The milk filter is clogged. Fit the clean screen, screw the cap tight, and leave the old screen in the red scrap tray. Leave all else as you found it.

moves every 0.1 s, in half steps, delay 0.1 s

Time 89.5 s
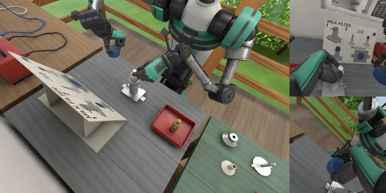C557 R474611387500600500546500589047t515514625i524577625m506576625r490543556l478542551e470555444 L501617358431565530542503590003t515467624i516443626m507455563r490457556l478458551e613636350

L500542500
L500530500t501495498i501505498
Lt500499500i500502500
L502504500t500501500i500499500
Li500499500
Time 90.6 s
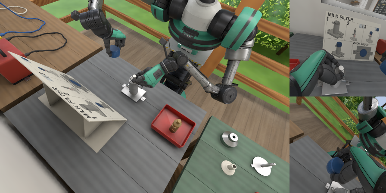C557 R474611387500600500546500589047t515515625i524577626m506576625r490543556l478542551e470555444 L501625358430565530542503591012t517472623i516435624m507455565r490459558l478459553e618639352

R505500495 L504496499500498498500t496516501i499493501m499500506r500500505
R524502475 L521476494500494498500t495517501i500499500m499500505r500501503l500500503
R546506451 L540454485500492498500t496514500i500500501r500500502l500500502
R565510433e528502434 L558444463502488498500t500498500i500501500m500500502r500500502
R573512423e538502422 L568448447501486496500t502492500
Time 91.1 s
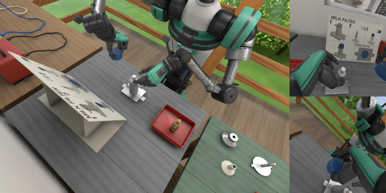C557 R481612379500600500546500589047t515515625i524577626m506576625r490543556l478542551e474556434 L507619355430566527538503593034t513490624i515425626m506456574r490460564l478460558e620637350

R575512421e545506423 L572460436499486496500l501500501
R570510426e547512426 L572472430499484496500t501495500e555478480
R558510439e542514439 L572476428501484496500l500501501e560476483
R543506456e533510457 L570476428501486496500
R520504478 L570478428499486496500
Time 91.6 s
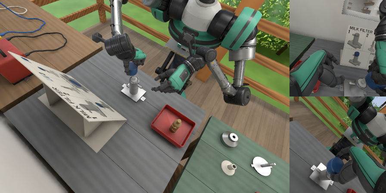C557 R499615360500600500546500589047t515515625i523577626m506576625r490543556l478542551e485559416 L527610336429568517524501597025t515481624i515426625m506456574r490460566l479461560e635631345

R505500495 L570478428499486496500
L570478428501486496500
L567478431501486496500
R500498500 L555484443499488496500
Rt501528493i499485497 L539488460499492496500
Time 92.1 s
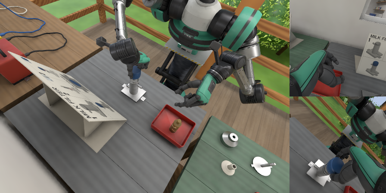C557 R500615359500600500546500589047t515515625i524577626m506576625r490543556l478542551e486559416 L544605318429570509512500599025t515481624i515426625m506456574r490460566l478461560e647627345

L521494480500496498500
hold
hold
hold
R498520500
